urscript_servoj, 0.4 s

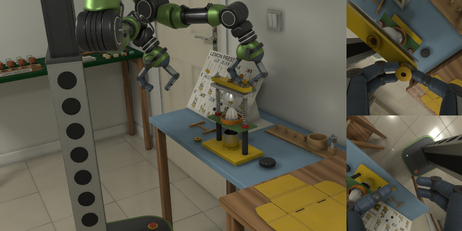R joints -69 -46 134 -40 -91 -86, 181 -161 280, 0 0 -100, -91 43 0, 42, tips 0 -30 130, 12 29 131, -12 29 131. L joints -51 30 65 -8 -64 -164, 466 -235 287, -13 9 -99, 80 -58 -16, 20, tips 0 20 129, 12 -17 130, -12 -17 130. Torso joints 837. Base. Camera -57 -1525 732, 19 91 -37, 97 -23 -7
servoj([-1.2016, -0.7993, 2.3436, -0.6984, -1.5969, -1.5012]) # right
rq_move(170) # right
set_thumb([0.000, -0.030, 0.130]) # right
set_index([0.012, 0.029, 0.131]) # right
set_middle([-0.012, 0.029, 0.131]) # right
servoj([-0.8829, 0.5152, 1.1288, -0.1457, -1.1208, -2.8576]) # left
rq_move(215) # left
set_thumb([0.000, 0.020, 0.129]) # left
set_index([0.012, -0.017, 0.130]) # left
set_middle([-0.012, -0.017, 0.130]) # left
set_torso([0.837])
set_base([0.000, 0.000, 0.0000])

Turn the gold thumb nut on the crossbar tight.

servoj([-1.1993, -0.7983, 2.3431, -0.6983, -1.5960, -1.5034]) # right
servoj([-0.8784, 0.5106, 1.1357, -0.1150, -1.1107, -2.9208]) # left
rq_move(244) # left
set_thumb([0.000, 0.016, 0.128]) # left
set_index([0.012, -0.014, 0.128]) # left
set_middle([-0.012, -0.014, 0.129]) # left
set_base([0.000, 0.000, 0.0002])
